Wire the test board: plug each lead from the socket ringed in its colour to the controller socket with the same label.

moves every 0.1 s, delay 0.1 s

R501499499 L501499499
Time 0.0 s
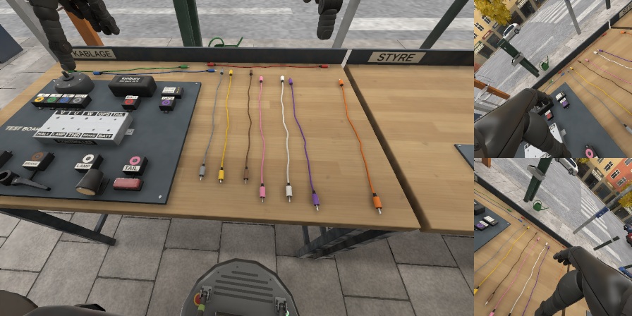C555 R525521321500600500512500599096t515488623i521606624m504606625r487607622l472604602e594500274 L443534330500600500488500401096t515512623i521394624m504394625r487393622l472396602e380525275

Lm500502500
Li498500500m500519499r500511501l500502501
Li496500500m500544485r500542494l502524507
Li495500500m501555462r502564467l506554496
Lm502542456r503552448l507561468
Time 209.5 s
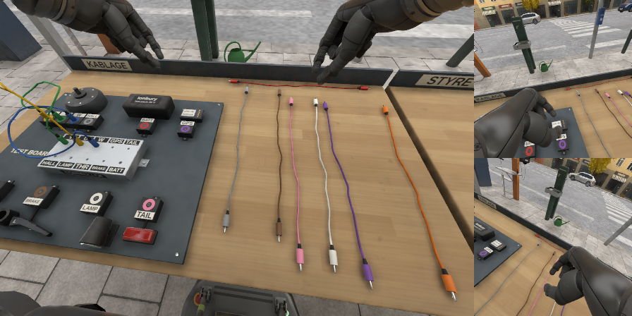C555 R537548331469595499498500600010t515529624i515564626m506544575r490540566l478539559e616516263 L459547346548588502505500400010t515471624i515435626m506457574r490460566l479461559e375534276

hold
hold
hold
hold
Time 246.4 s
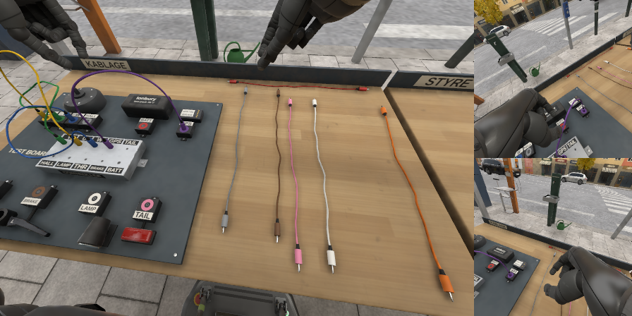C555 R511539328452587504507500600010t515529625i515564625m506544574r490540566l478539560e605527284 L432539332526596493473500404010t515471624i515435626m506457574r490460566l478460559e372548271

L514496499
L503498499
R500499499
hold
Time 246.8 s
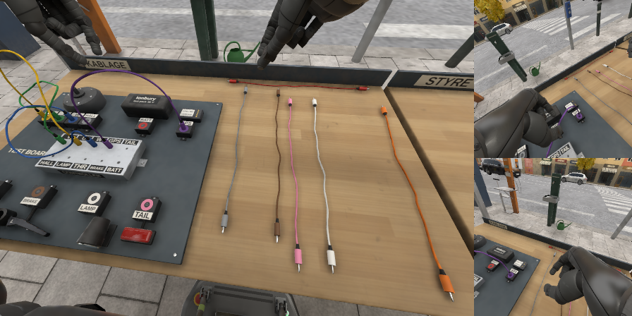C555 R511538328452587504507500600010t515529625i515564625m506544574r490540566l478539560e604527284 L437538332528596493475500403010t515471624i515435626m506457574r490460566l478460559e374546275

hold
hold
B500496500
B501484500
R503499499500500500500 B502467500
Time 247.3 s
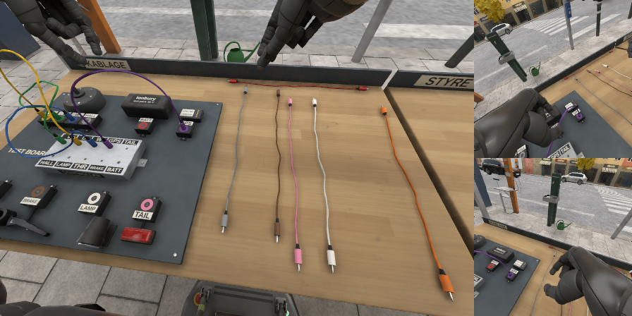C555 R511539328452587504507500600010t515529625i515564625m506544574r490540566l478539560e605527284 L437538332528596493475500403010t515471624i515435626m506457574r490460566l478460559e375546274

B502455500
B502451499
B502458499
B501471500
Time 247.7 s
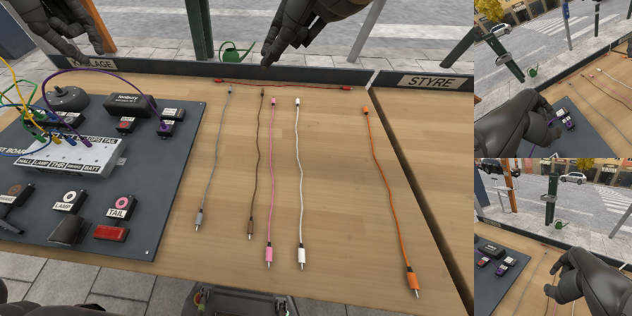C555 R512539328451587504508500600010t515529625i515564625m506544574r490540566l478539560e605527283 L438538332527596493475500403010t515471624i515435626m506457574r490460566l478460559e375546275

B500488501
hold
hold
hold
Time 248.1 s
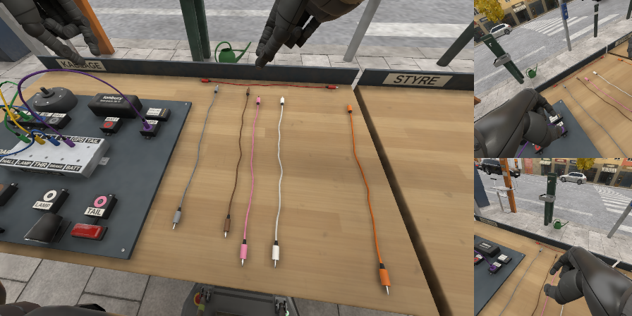C555 R510539328452587504507500600010t515529625i515564625m506544574r490540566l478539560e603526285 L436538332528596493475500403010t515471624i515435626m506457574r490460566l478460559e373546274

R506499499
hold
hold
hold
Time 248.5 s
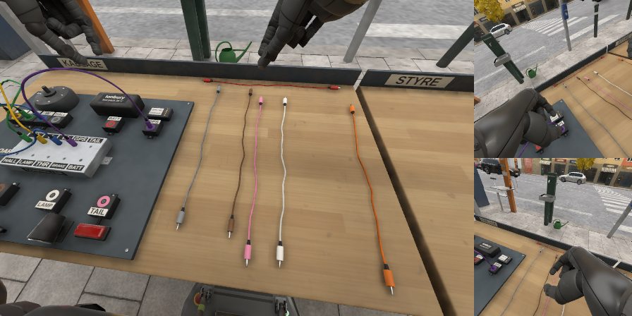C555 R511539329452587504508500600010t515529625i515564625m506544574r490540566l478539560e604527284 L437538332528596493475500403010t515471624i515435626m506457574r490460566l478460559e374546275

hold
hold
hold
R506503489500505496500 L505503506501505504500
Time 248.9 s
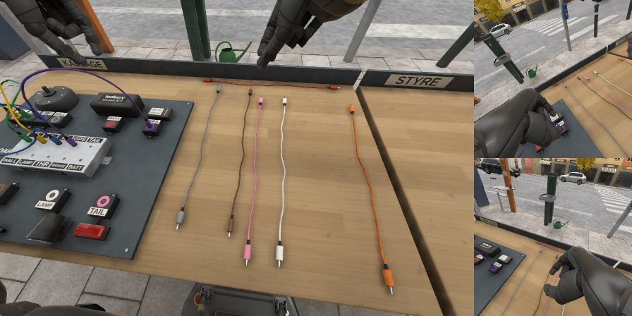C555 R511539329452588504507500600010t515529625i515564625m506544574r490540566l478539560e604527284 L437538332528596493475500403010t515471624i515435626m506457574r490460566l478460559e375546274

R511507479499511491500 L509507515503510507500
R515511470498516487500 L512512523504514510500
R517514466497518485500 L513514526506516511500
R519515462496520484500e486466491 L515515529507518512500
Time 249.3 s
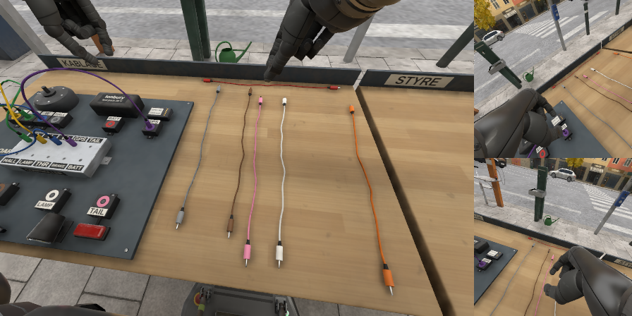C555 R515542322462592508521500598010t515529625i515564625m506544574r490540566l478539560e603521283 L439541338519598493463500407010t515471624i515435626m506457574r490460566l478460559e378546280

R520516460494522483500e482454483 L516516530509519513500
R517516460492522483500e475449480 L519517530510519512500
R513517461491522483500e467452481 L523518529511519512500
R507517462489522484500e459455483 L529517529512520511500
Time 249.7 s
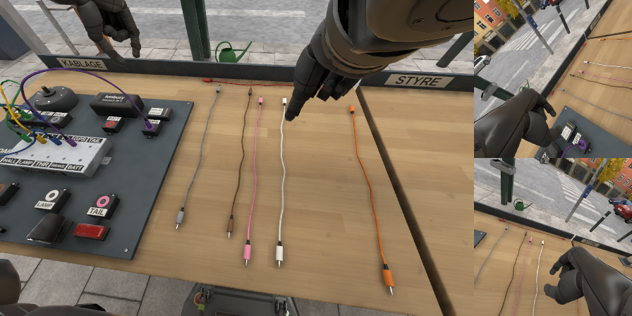C555 R523549307487599509548498588010t515529625i515564625m506544574r490540566l478539560e596505277 L445549351501600501440501420010t515471624i515435626m506457574r490460566l478460559e384548289

R503518464488522485500e453462485 L534518528512520510500
R498518465487522486500e449469489 L539517527513520509500
R494518466487522487500e449483499 L543518526513520508500
R491518468486522488500e454495508 L544517525514520507500
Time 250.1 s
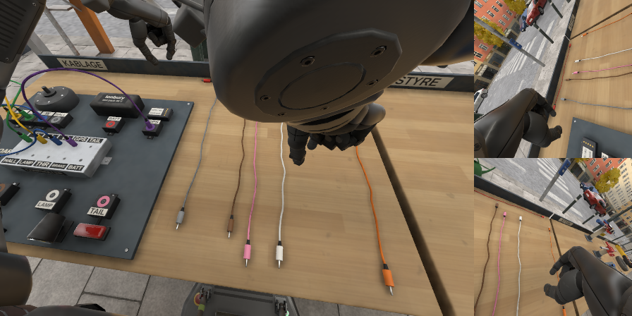C555 R525557291509599494573497569010t515529625i515564625m506544574r490540566l478539560e578489271 L457557364489597519420502441010t515471624i515435626m506457574r490460566l478460559e394550298

R491518470485522490500e459503513 L545518523514520506500
R488519474483522491500 L548518519515520505500
R486519478483522492500e470520525 L552519515515520504500
R482520483483521494500e478534535 L555519510516520503500
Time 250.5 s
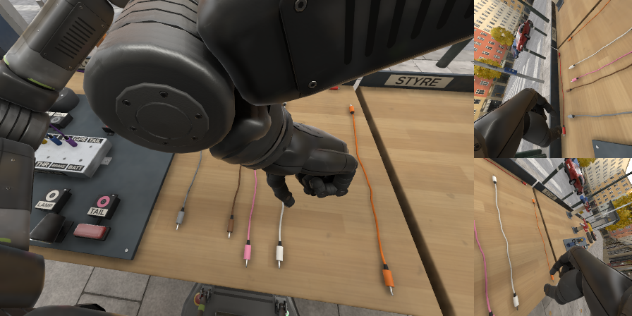C555 R522564278519593469590496543010t515529625i515564625m506544574r490540566l478539560e561489275 L476564375488590541406503466010t515471624i515435626m506457574r490460566l478460559e405554306

R480519488482521496500e485545540 L556519506516520502500
R479519490482521497500e491550539 L558518503516520501500
R480521491482521498500e495553535 L557520502515520500500
R482523492485518499500e499554530 L550522501513517499500
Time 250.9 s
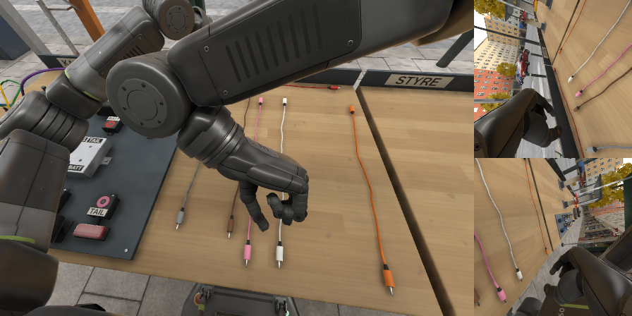C555 R513572272512581443599496515010t515529625i515564625m506544574r490540566l478539560e553505289 L499572379500579562400504495010t515471624i515435626m506457574r490460566l478460559e415561310

R485526493487515500500e503554526 L540524501511514499500
R490529494491511501500e502546518 L529528501508510499500
R494531496494507501500e502536512 L519531500505507499500
R498528497e499525507 L509526499
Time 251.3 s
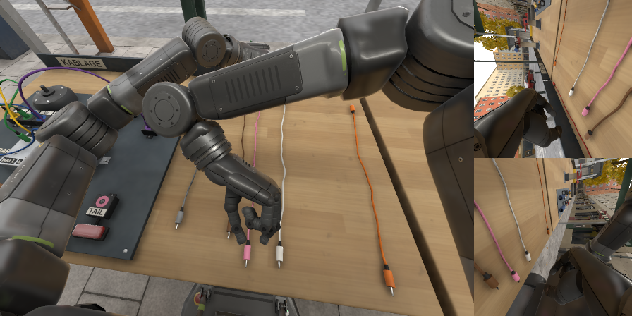C555 R506582268499568427600496494010t515529625i515564625m506544574r490540566l478539560e553526299 L516582381514569571401503516010t515471624i515435626m506457574r490460566l478460559e424568312

R500524498e499520505 L503524498
R500513499 L500512499
hold
hold
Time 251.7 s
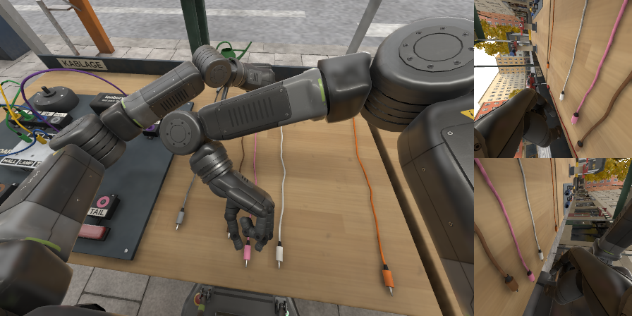C555 R505592268497567425600496492010t515529625i515564625m506544574r490540566l478539560e553534302 L519592381517567572402504519010t515471624i515435626m506457574r490460566l478460559e425574311

hold
L501499499
hold
hold
L501499499
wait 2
R501505499 L501505499
R501511500e501510502 L500510498
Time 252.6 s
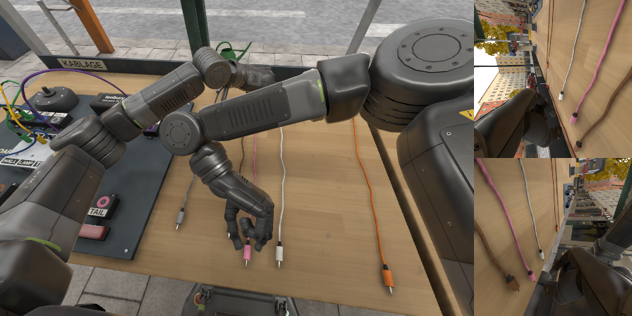C555 R505592268497567426600496492010t515529625i515564625m506544574r490540566l478539560e553534302 L519592381517567572402504519010t515471624i515435626m506457574r490460566l478460559e425574311

R501515500e500515503 L500514498500499500500
R501515499e500516503 L499514498
R501515499e499514502 L500515498501499500500
R501514499e499514502 L500513498
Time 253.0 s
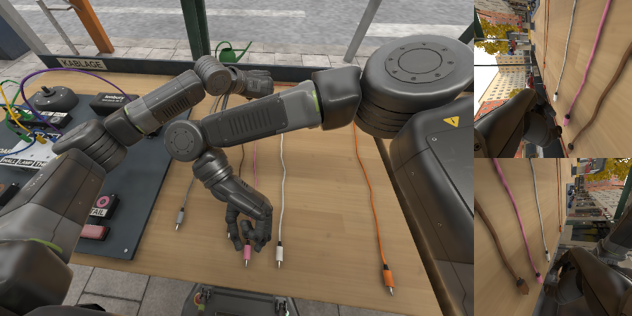C555 R505597268497567426600496492010t515529625i515564625m506544574r490540566l478539560e553539303 L518598381516567572402504518010t515471624i515435626m506457574r490460566l478460559e424577310

R501512499e499511501 L501511498
R501509499e500510501 L501509499
R501506499 L501506499
R501505499 L501506498
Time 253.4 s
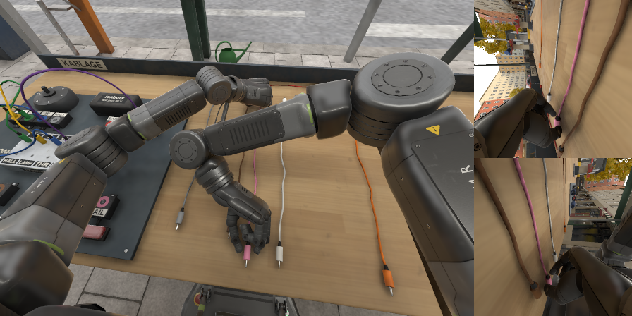C555 R505603268497567426600496492010t515529625i515564625m506544574r490540566l478539560e552544303 L518603381516566573402504518010t515471624i515435626m506457574r490460566l478460559e424579309

R501503499 L500504499
Rt503499500
Rt504499500 Lt503501501
Rt503504500i500498500 Lt503499501i501505500
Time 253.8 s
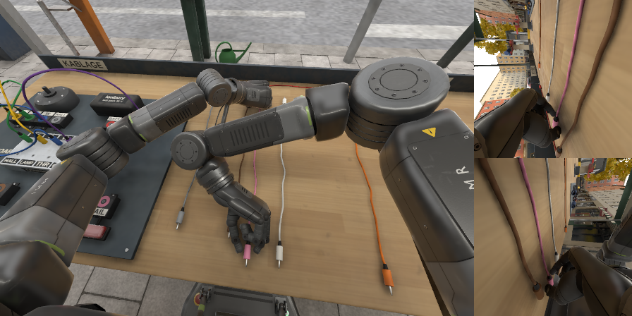C555 R505604269497566425600496492010t512529624i515564625m506544574r490540566l478539560e553545304 L518604381516566573402504518010t513471624i515435626m506457574r490460566l478460559e424580309

Rt503505500i501495500 Lt502496501i501507500
Lt502495500i501508499
Rt503506500i501494500 Lt502493500i501510499
R500503498t502506500i501493500 Lt502493500i501510499
Ri501493500 Lt502494500i501510499
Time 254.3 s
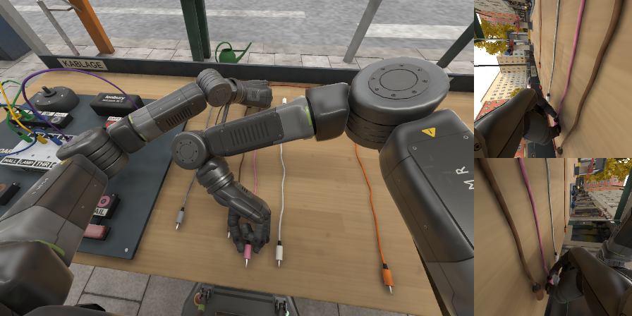C555 R505604269497566425600496492006t513533625i515563626m506544574r490540566l478539560e552545304 L519603381517566573402505518005t513467625i515438627m506457574r490460566l478460559e424580309

Rt502506500i501491499 L499504500i502510498
Rt502501500i502490499 Lt502494498i502511497
Rt502505498i502490497r500500499l501500499 Lt503490496i503515495m500500497r500500498l501500498
Rt502509496i502486495m500500497r500500497l501501498 L499504500499499501500t503487495i503517494r500500497
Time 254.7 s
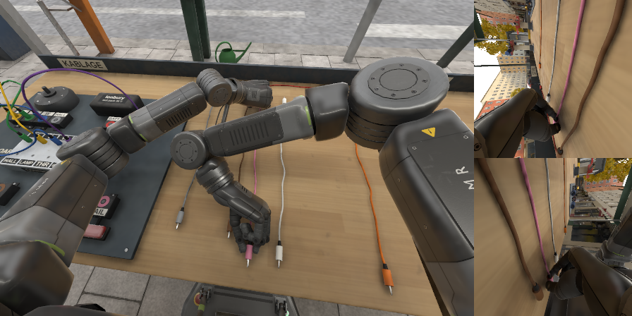C555 R505603269497566425600495492001t513536625i515561627m506544574r490540566l478539560e552545304 L519603381517566573402505518001t513464625i515440627m506457574r490460566l478460559e424580309

Rt503513496i503484494l501500497 Li503517494m500500497l501500497
R499500499i503483494m500500497r500500497l501500497 L498500499i503518494m500500497r500500497
R499496499t502511497m500500497r500500497l501500497 L498496499m500500497r500500497l500500498
R499491500m500500497r500500497 L498491498m500500497r500500497l500500498
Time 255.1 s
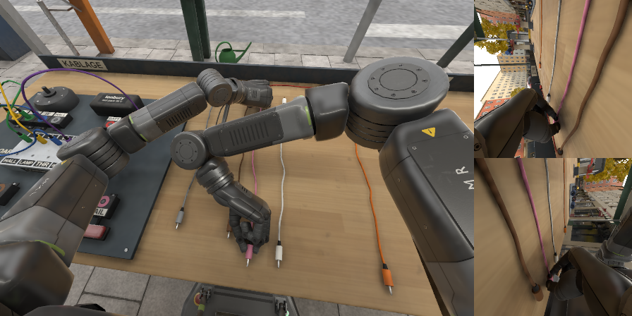C555 R505603269497566425600495492000t514538624i515560627m506544571r490540563l479539557e552545304 L519603381516566573402505518000t514463624i515441627m506457571r490460563l479460557e424580309

R500487500t501510497i502487496m500500497r500500497l500500498 L499486497t501489497i502514496m500500497r500500497l500500498
R501489500t501507498i501491497m500500497r500501497l500500498 Lt501492498i502509497m500500497r500500497l500499498
Rt501506498i501492497m500500497l500501498 L501494498t501493498i502508497r500499498l500499498
Ri501492498l500501499 Lt501491498m500499499
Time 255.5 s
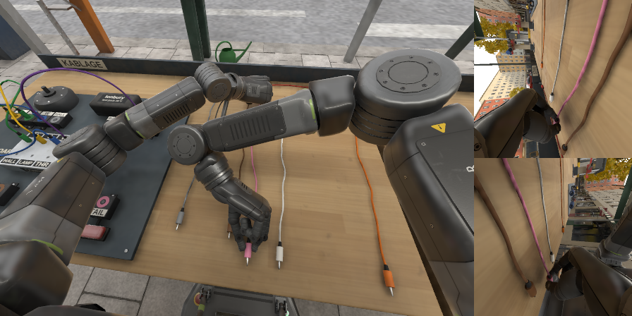C555 R505600269497567426600496492000t514536625i516559626m507544568r490540560l479539554e553542303 L518600380516567573402504517001t514466625i516443627m506457567r490460559l479460554e423578309

Rt501508498r500501500l500501500 Lr499498500
Ri501493498 Li500508498m500500501l500500501
hold
R501494498501501500500t502510497i502491497e500491499 L501493498499500500500t502489497i501510497
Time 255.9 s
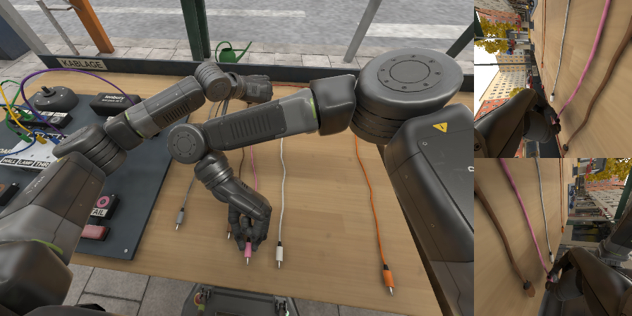C555 R505599269497567426600496492001t514535625i516559627m507544566r490541559l478540553e553542303 L518600380516567573402504517001t514465625i516442626m506456566r490458558l479459553e423578309

R501483498503502501500i502490497r500501499e503478497 L501483498498498501500i502511497m500499499l500500499
R502471499505503501500m500500499l500501499e504463493 L501470499496496502500m500499498r500499499
R502462499506504501500r500501498e505455489 L502462498495495503500r500499498
R505458499507504501500e508450485 L499458498493493503500e507484505
